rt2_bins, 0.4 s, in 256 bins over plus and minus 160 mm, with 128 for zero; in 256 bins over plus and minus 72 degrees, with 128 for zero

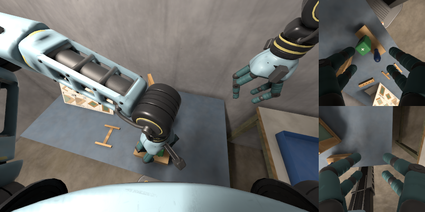R 362 -273 450, 1 0 -100, -35 -94 0, 36, tips 19 -26 131, 19 26 131, -19 27 131, -19 -26 131. L 227 3 338, -1 1 -100, -58 82 2, 56, tips 19 36 131, 19 -36 131, -19 -36 131, -19 36 131. Base. Head 0 55. Camera 125 -3 720, 57 0 -82, 0 -100 0

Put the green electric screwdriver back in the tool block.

0 128 129 128 128 128 128 173 128 128 128 128 128 128 128 128 128 128 128 128 154 181 151 127 127 201 127 128 128 128 128 128 128 128 128 128 128 128 128 128 128 128 128 128
